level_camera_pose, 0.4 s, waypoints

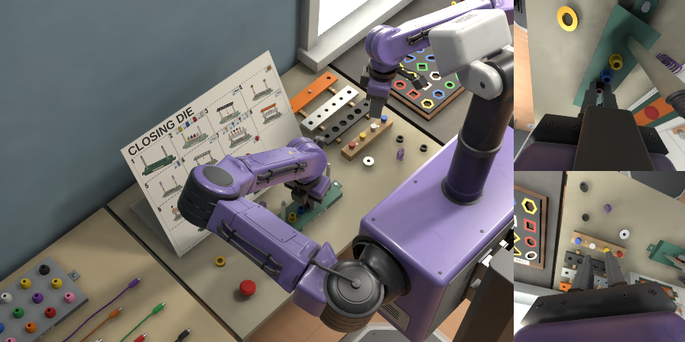R 253 1363 1155, 0 100 0, -29 0 -96, 25. L 89 1461 958, 9 98 15, -85 0 52, 14. Base. Camera 1496, -2 81 58, 100 2 0
R563841539500600500471500404025 L522865489509598515415500552014 B500500500

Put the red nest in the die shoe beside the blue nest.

L522866490509598515415500552025
